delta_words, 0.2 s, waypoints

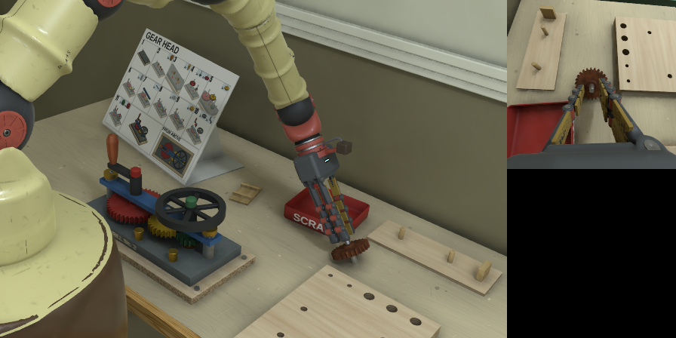R 250 755 1126, 44 81 -39, -58 -8 -81, 32. Base. Camera 823, 4 48 87, 100 -8 0

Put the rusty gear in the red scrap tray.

R right 4 down 7 near 4 tipaway 0 B500500500
